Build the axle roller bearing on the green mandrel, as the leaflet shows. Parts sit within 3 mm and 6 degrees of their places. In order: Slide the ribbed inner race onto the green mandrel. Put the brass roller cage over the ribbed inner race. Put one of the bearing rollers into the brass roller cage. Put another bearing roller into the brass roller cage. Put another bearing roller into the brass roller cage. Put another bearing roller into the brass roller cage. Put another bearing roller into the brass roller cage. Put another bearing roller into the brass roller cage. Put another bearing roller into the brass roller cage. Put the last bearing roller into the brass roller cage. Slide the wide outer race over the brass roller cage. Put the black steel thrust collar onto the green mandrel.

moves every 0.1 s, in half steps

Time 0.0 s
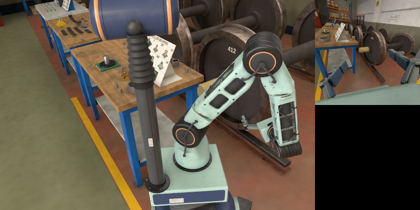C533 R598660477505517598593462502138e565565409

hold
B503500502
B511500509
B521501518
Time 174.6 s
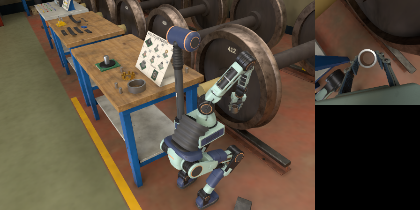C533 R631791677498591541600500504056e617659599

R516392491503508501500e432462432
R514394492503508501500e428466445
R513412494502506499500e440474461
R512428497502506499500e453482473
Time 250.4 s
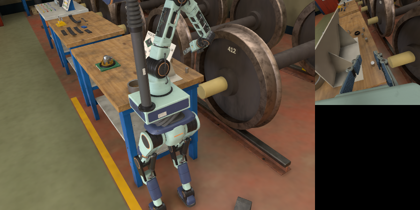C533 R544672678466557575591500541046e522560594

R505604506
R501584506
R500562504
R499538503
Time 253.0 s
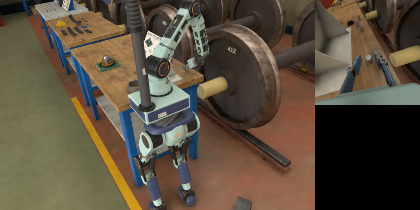C533 R541703687467557575592500540046e540580613

R500500500500500500460
R500500500500500500460
R500500500500500500463
hold
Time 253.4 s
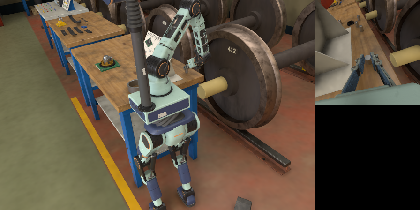C533 R541703688467557575592500540023e540580613

hold
hold
hold
R500480500
R500456500
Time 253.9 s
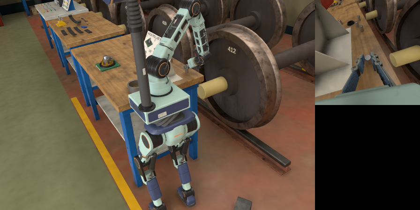C533 R541701688467557575592500540023e539579613

R497426499
R496404500
R496392500
R495392503500498500500
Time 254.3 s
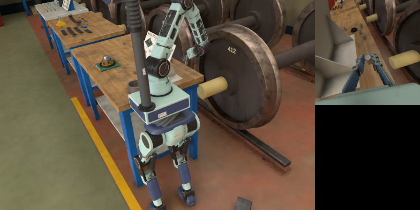C533 R540682688468558575592500540023e528567604

R493390503
R489392505
R485390507
R482390508500498500500
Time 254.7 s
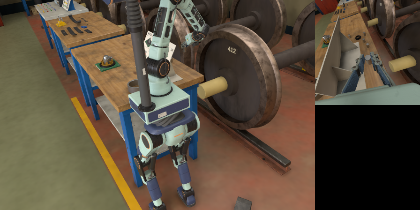C533 R538658689467558575592500540023e514557592

R476390511500496500500
R469396514
R456402520503496501500
R443414524503494501500
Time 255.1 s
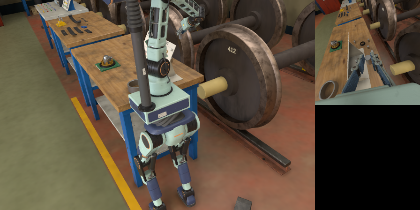C533 R532637691466558574591500542023e503552583

R425442532501492502500
R412470538500492500500
R401494543500492500500
R401506543503492501500
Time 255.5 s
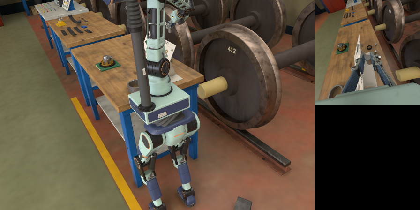C533 R512627700461558572588500548023e497551580

R401514543503492501500
R398514542500492500500
R397514543500492500500
R400514541500492500500
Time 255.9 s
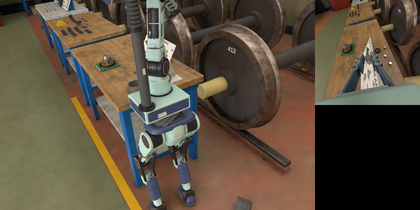C533 R492629708457558570585500552023e496552584

R403512542501492502500
R399512544501490502500e507508539
R399514544502490499500
R403512542502492499500
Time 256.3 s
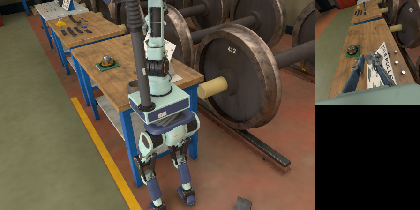C533 R470632717453558566581500558023e497554593

R398512542501492502500
R399512544501492502500
R402512545503492501500
R399512544502492499500
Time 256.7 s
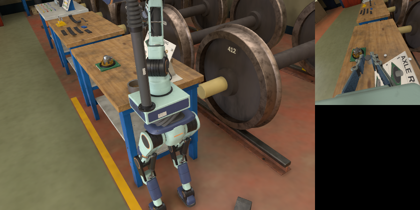C533 R448635727448558563577500563023e495558605

R399512544500492500500
R400512546501492502500
R404512544503492501500
R402514545503492501500
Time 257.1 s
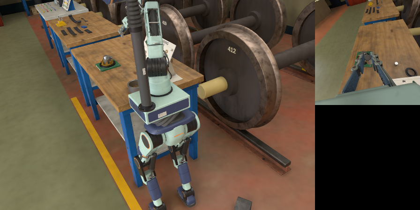C533 R422639737444558559572500569023e487565618

R404520544500494500500
R406530543500494500500
R420546537503494501500
R437558531503494501500
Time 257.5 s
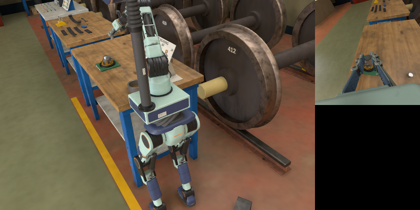C533 R403644745441558556569500572023e475576630

R458558524
R472556515
R481554511501498502500
R486554508
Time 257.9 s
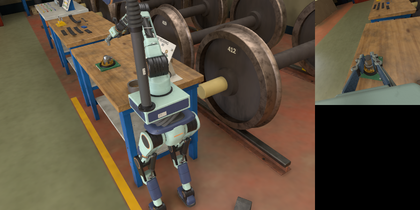C533 R393658749439557555567500574023e472585637

R491556509
R491558504
R493558503
R496556502
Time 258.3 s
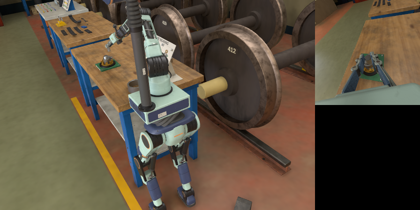C533 R391671750439557554567500575023e473592643

R498554501
R498548501500498500500
R501536502
R500520500
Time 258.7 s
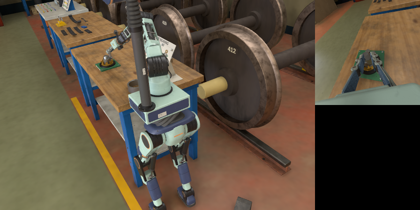C533 R391682751438558554566500575023e475599647

R501508497
hold
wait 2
R500498500
hold
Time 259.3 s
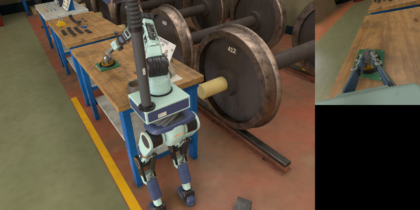C533 R391683750438557554566500575023e476600648

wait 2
R501502502
R502506504
R502508504501500502500
R502508504
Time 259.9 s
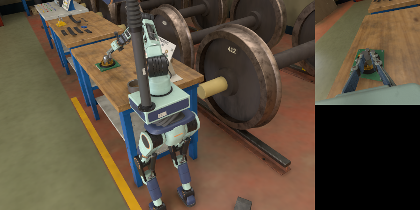C533 R391684751438557554566500575023e477601648

R503510501
R499510498
R499510498
R502510499
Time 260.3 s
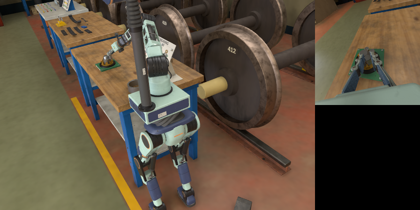C533 R391687751438557554566501575023e478603649

R500510500
R500510500
R500510500
R500512500
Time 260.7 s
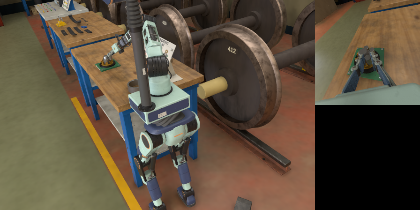C533 R391689751438557554566500575023e479605650

R500510500
R500510500
R502510499
R500510500
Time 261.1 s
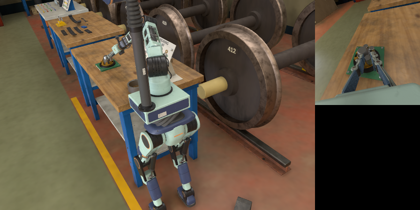C533 R391692751438557554566501575023e480607651

R500510500
R500510500
R502510499
R502510499
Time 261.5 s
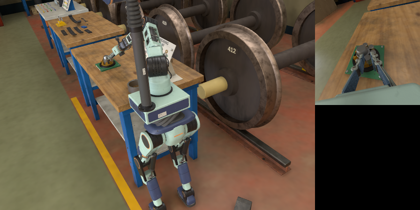C533 R391694751438557554566501575023e480609652

R500510500
R500506500
R500502500
hold
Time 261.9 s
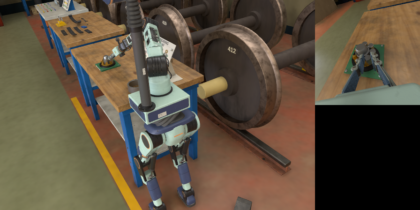C533 R392696751438557554566501575023e481611653

hold
R500500500500500500510
R500500500500500500507
hold
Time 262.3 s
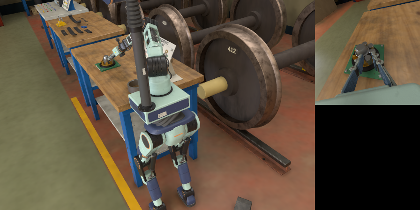C533 R392696751438557554566501575030e481611653

hold
R501492497
R503474497
R508450494
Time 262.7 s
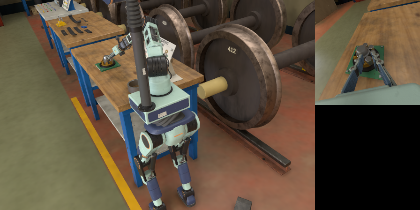C533 R392692751438557554566501575030e481608652

R514426487
R521408484
R527398483500502500500e503418454
R536398483500502500516
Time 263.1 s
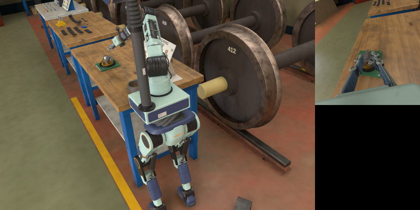C533 R397671747438556555567500574030e482593644

R549402482500502500500
R560414481500504500500
R574422484500504500500
R585436483500504500500
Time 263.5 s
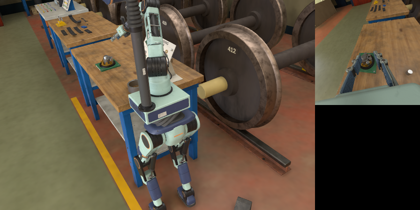C533 R412652744440556557569500572046e487577633

R596450484500506500500
R603462484500506500500
R607472484501508502500
R605478485501508502500
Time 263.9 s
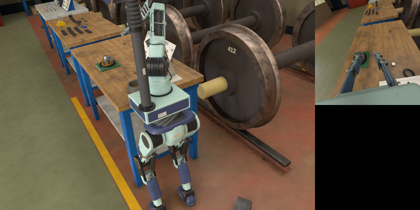C533 R434644740443555561573500568046e497569623

R608480486501506502500
R608480486503506501500
R608480486502508499500e537484461
R608480486500508500500
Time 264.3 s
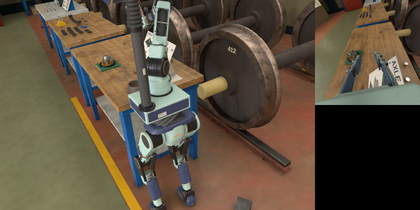C533 R458640737446553565577500564046e506564614

R610478485501508502500
R606478486501506502500
R605480485500506500500
R606480486500508500500
